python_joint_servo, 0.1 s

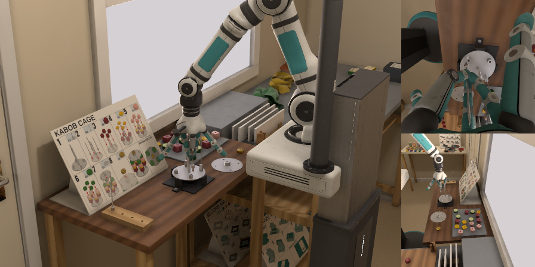R joints -16 14 130 0 35 66, 436 109 994, 0 0 -100, 65 -76 0, 0, tips 0 -7 147, 107 -35 135, 4 5 148, -6 8 147, -108 -35 134. Torso joints 754. Base. Camera -640 1687 1918, 50 -76 -41, -84 -55 0
arm.servo_j([-0.280, 0.251, 2.274, -0.002, 0.619, 1.150])
arm.gripper.move(0.000)
arm.move_thumb(0.000, -0.007, 0.147)
arm.move_index(0.107, -0.035, 0.135)
arm.move_middle(0.004, 0.005, 0.148)
arm.move_ring(-0.006, 0.008, 0.147)
arm.move_little(-0.108, -0.035, 0.134)
torso.move(0.754)
base.move(0.000, 0.000, 0.000)

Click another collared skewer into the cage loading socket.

arm.servo_j([-0.278, 0.268, 2.264, -0.002, 0.613, 1.148])
arm.move_thumb(0.000, -0.005, 0.146)
arm.move_index(0.110, -0.036, 0.132)
arm.move_middle(0.003, 0.003, 0.147)
arm.move_ring(-0.005, 0.006, 0.146)
arm.move_little(-0.110, -0.036, 0.131)
